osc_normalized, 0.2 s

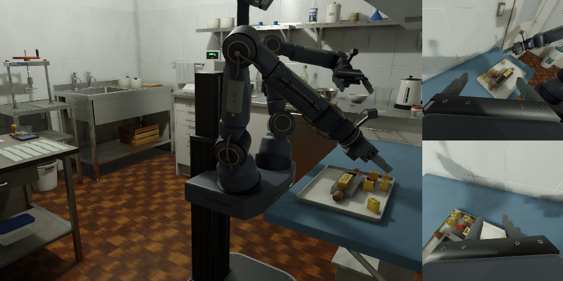R 492 -64 141, 66 44 -61, 49 -87 -10, 44. L 332 289 315, 54 -70 -47, -76 -64 7, 110. Base. Camera 569 -1057 456, -55 79 -27, 82 57 0

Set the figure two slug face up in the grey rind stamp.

[0.025, 0.114, -0.026, -0.030, 0.046, -0.075, 0.20, -0.002, 0.003, 0.000, 0.000, 0.000, 0.000, -1.00, 0.000, 0.000, 0.000]
